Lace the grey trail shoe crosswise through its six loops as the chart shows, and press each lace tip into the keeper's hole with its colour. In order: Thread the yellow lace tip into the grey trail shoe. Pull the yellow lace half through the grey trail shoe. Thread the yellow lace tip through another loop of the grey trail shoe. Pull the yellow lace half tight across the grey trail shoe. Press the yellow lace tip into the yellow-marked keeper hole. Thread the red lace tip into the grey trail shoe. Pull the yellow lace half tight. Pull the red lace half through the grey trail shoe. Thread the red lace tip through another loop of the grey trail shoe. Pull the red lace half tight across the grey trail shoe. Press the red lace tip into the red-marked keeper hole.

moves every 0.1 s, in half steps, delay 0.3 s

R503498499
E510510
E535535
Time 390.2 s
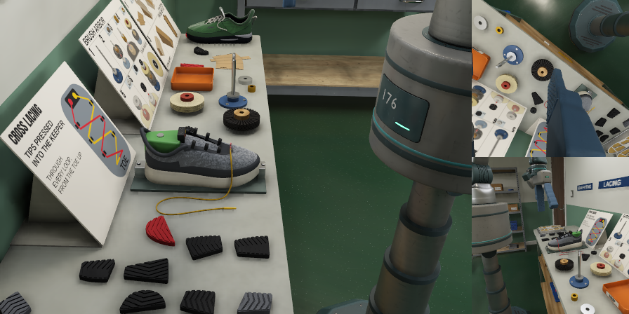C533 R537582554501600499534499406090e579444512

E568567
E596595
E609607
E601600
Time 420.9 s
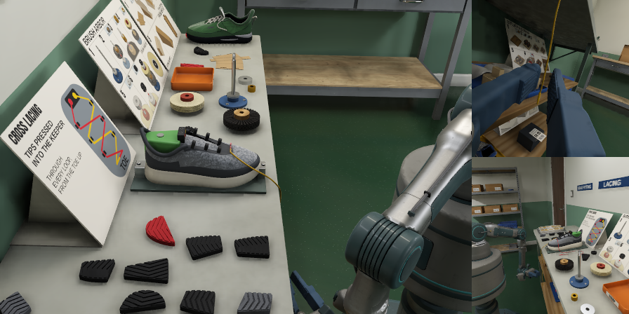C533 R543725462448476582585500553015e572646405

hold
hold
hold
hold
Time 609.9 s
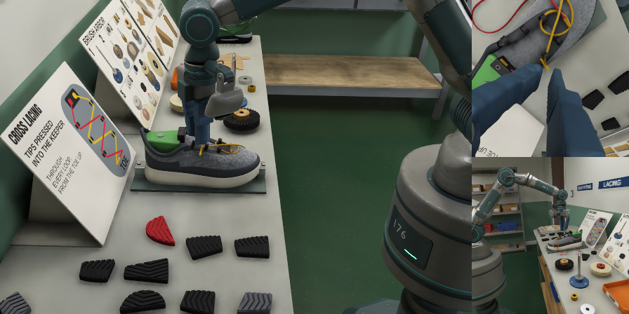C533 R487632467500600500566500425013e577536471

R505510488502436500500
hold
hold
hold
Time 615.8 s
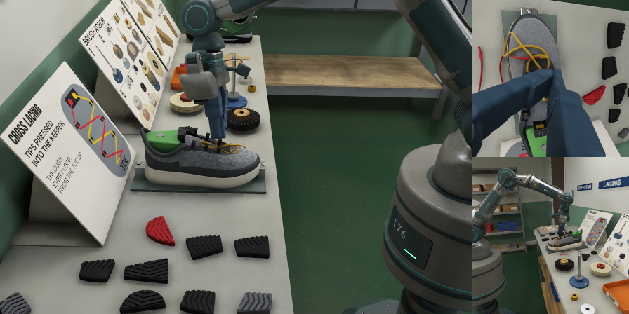C533 R497635476515594471473476407000e574538483

R496512499500500500540
R498510499500500500540
R498508500500500500535
R499502504
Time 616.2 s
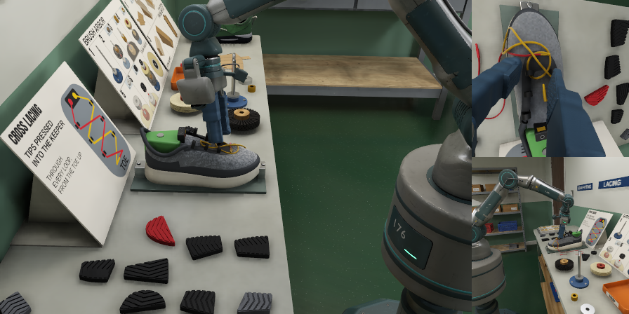C533 R495638476516594471473476407046e573540484

R500498508
R498496511
R494494510
R494494510
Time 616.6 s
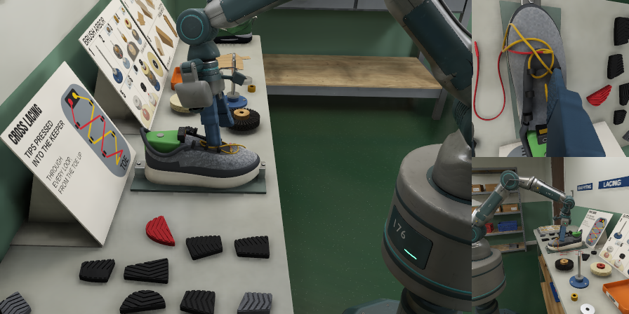C533 R494640477516594471473476407090e571541484

R494494508
R494494508
R493494506
hold
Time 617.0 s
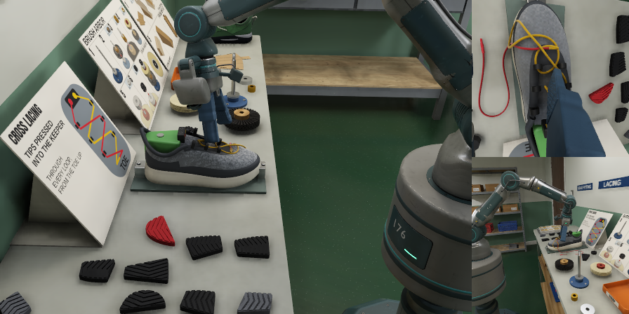C533 R493639479516594470473475407090e570542485

R500498502
hold
hold
hold
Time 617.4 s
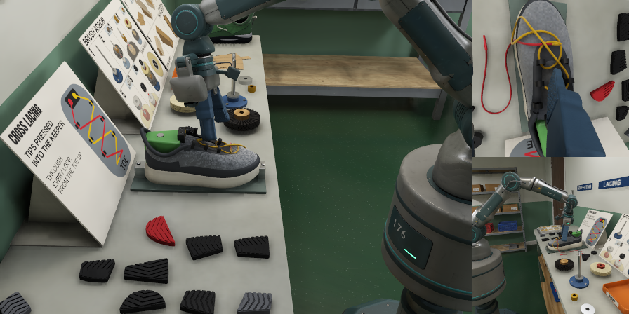C533 R491638480516594470473475407090e569543486

hold
hold
R496496501500522498500
R492496502499542496500
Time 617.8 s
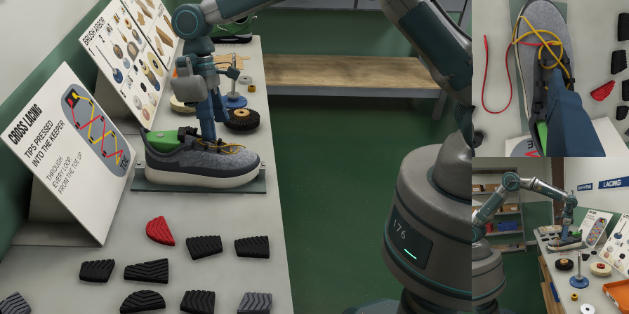C533 R491638481516594470473475407090e569543486

R492496502499532498500
hold
hold
hold
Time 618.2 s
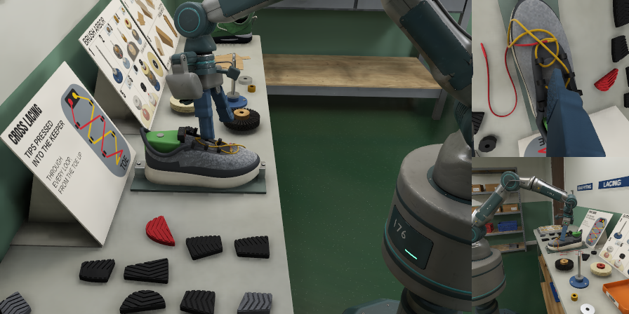C533 R491638481513594468459476412090e570543487

hold
hold
hold
R505494496501504502500
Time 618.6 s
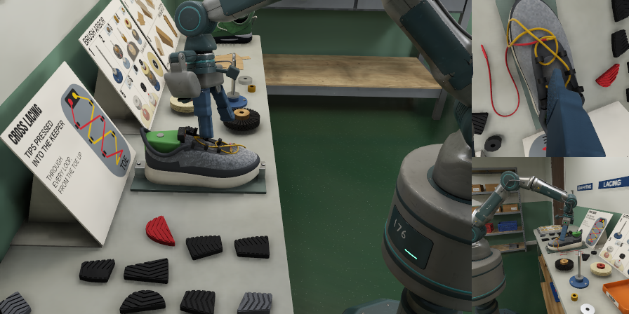C533 R490637481511594467454476414090e570543487

R508486494503512505500
R508480489503530512500
R504480487506546520500
R498484489509554518500
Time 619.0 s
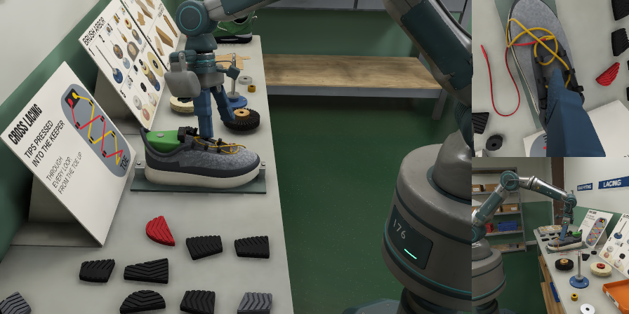C533 R490637481511594468453476415090e571542487

R492488493508558514500
R487494498508560509500
R487496499508560507500
R487496498508560506500
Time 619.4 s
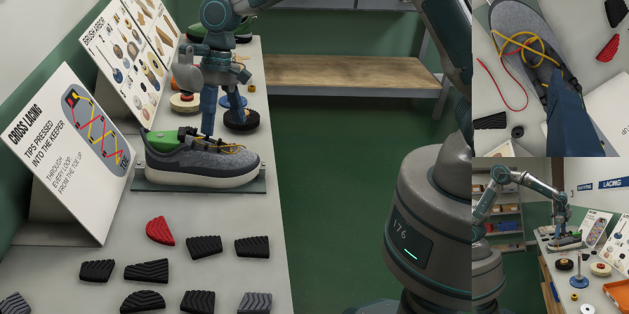C533 R490634479489596473429473435090e581533484

R487494500508560506500
R487496499508558507500
R487496501507554506500
R494496499505536505500
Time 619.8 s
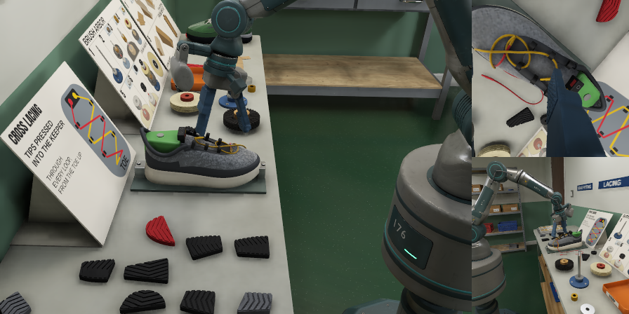C533 R487634479476596485410472466090e587529480

hold
R502496500
hold
hold
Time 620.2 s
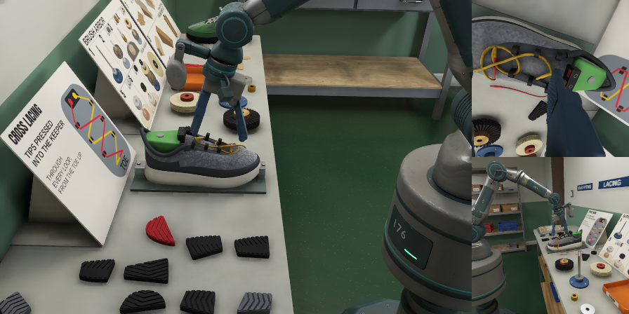C533 R484634479470595500405470500090e588528476

R496502496500500504500
R488508494500500506500
R490512496500500504500
R494512498
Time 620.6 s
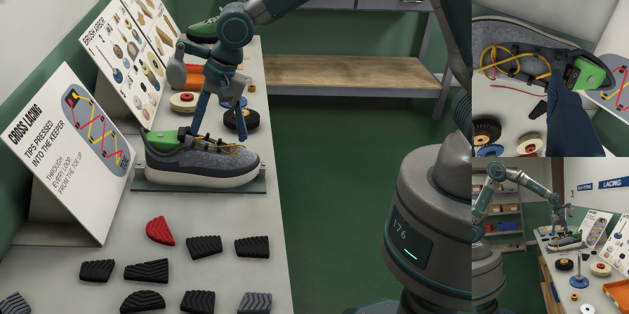C533 R484634479469595500405469500090e588528476

R500510500
R504508500
R510506500
R514504502
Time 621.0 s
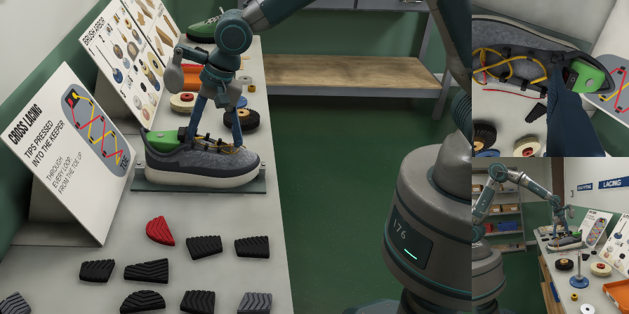C533 R482637479467594500406467500090e586529476

R518506504
R518506504
R516506504
R516504504
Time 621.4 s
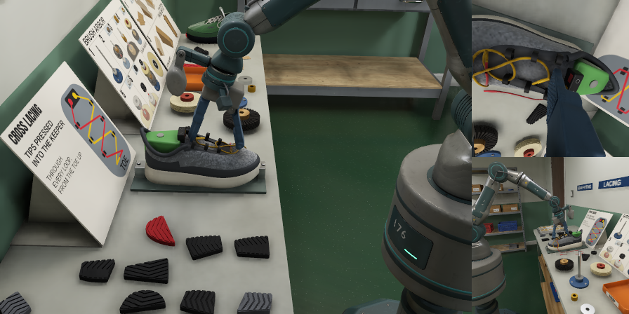C533 R483638479466594500406466500090e587529476

R514504504
R510502504
R508502502
hold
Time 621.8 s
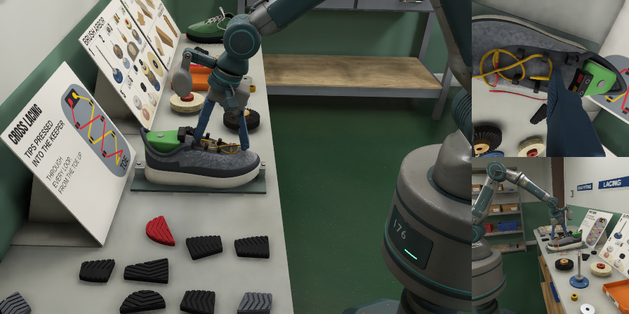C533 R486639480466594500406466500090e588528476

R504500500
hold
R502498500
R502494498500500496500
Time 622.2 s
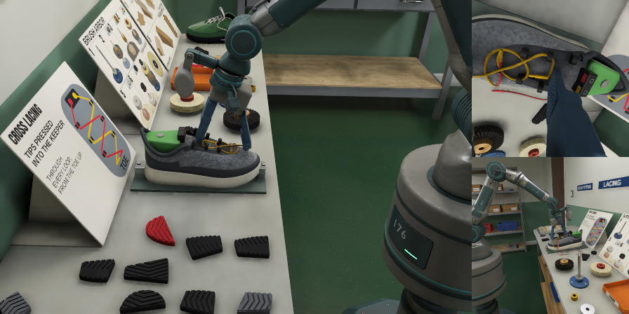C533 R487639480466594500406466500090e589528477

R502488494500500494500
R502482486500500496500
R506480478
R506486466
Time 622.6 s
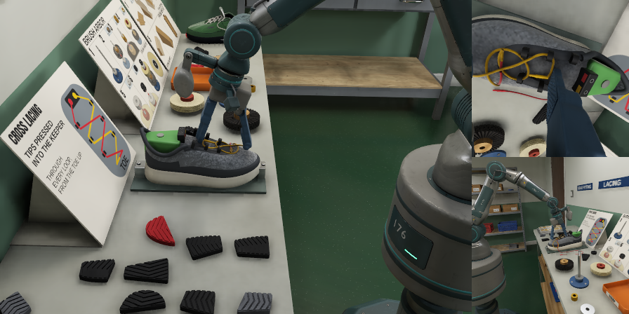C533 R487639480468595500405468500090e589528477

R506494458
R502504462
R500508474
R498512482
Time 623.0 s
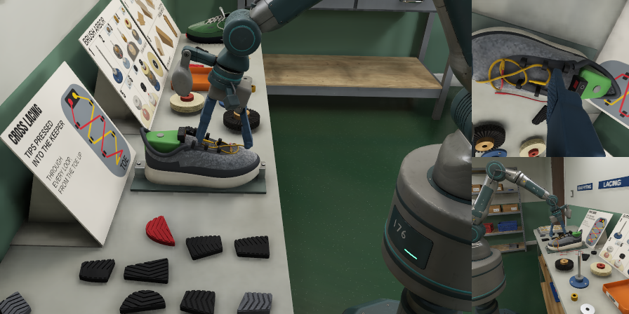C533 R487636475469595500405469500090e590527475

R496514490
R496508498
hold
hold
